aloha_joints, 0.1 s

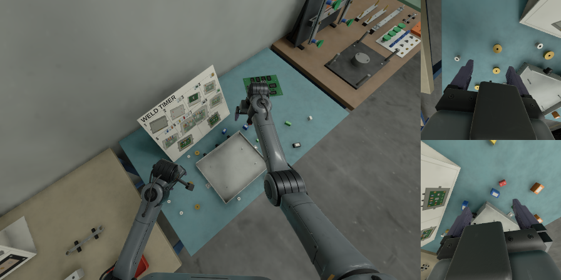R joints 38 -5 -7 52 8 -91 1, 631 -166 968, 0 0 -100, 0 -100 0, 94. L joints -16 4 -16 116 -4 -99 71, 319 156 935, 0 0 -100, 78 -63 0, 76. Torso joints 607. Base. Camera 216 2 1715, 36 1 -93, 3 -100 0
[-0.287, 0.068, -0.271, 2.026, -0.073, -1.731, 1.244, 0.81, 0.666, -0.095, -0.121, 0.909, 0.143, -1.581, 0.011, 1.00, 0.607, 0.000, 0.000, 0.000]

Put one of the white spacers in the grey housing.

[-0.375, 0.101, -0.259, 2.092, -0.014, -1.703, 1.340, 0.46, 0.666, -0.095, -0.122, 0.909, 0.143, -1.580, 0.012, 1.00, 0.607, 0.000, 0.000, 0.000]
